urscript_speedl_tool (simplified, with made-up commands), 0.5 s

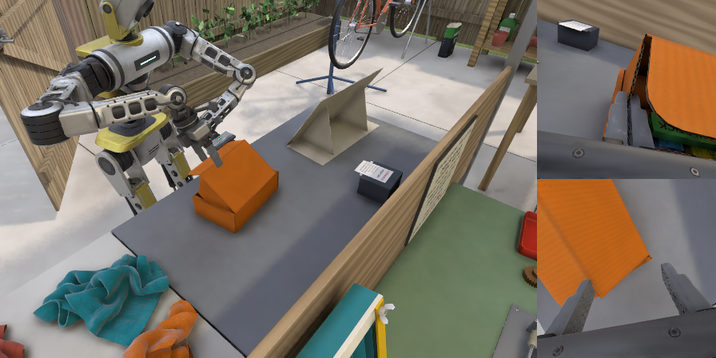R -166 623 836, 38 92 -5, 63 -30 -72, 78. L -87 758 1038, 85 13 -51, -51 -4 -86, 2. Base. Camera 1659, 0 64 77, 100 0 0

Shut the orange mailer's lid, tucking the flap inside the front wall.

right: speedl(in_tool([0.097, -0.110, 0.030, 0.63, -0.39, -0.45]), a=5)
right: rq_move(75)
left: speedl(in_tool([0.000, 0.000, 0.000, 0.00, 0.00, 0.00]), a=5)
left: rq_move(255)
set_base([0.000, 0.000, 0.000])
